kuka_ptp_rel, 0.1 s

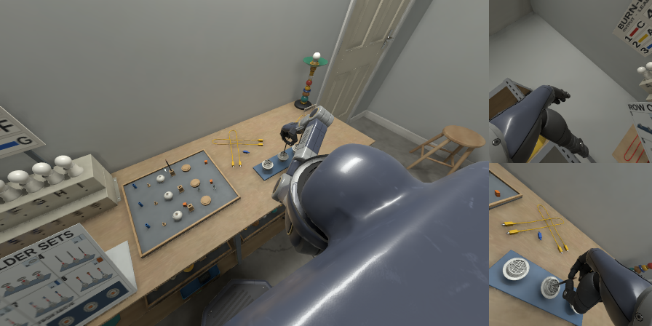R joints 53 42 20 66 18 -85 -56, 403 -635 139, 1 0 -100, 98 -20 1, 0, tips 18 36 106, 19 52 108, 7 45 63, -10 44 56, -22 42 51. L joints 82 28 -72 134 -39 -82 34, 398 457 392, 34 71 -62, -45 -46 -77, 96, tips 15 12 123, 21 -106 124, 4 -106 125, -13 -107 122, -28 -104 102. Torso joints 609. Base. Head -43 49. Camera 89 -54 716, 47 -45 -76, -69 -73 0

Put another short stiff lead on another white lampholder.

R: SET_thumb({thumb_x 0.0, thumb_y -5.0, thumb_z 1.9})
R: SET_index({index_x -0.3, index_y 5.0, index_z 1.9})
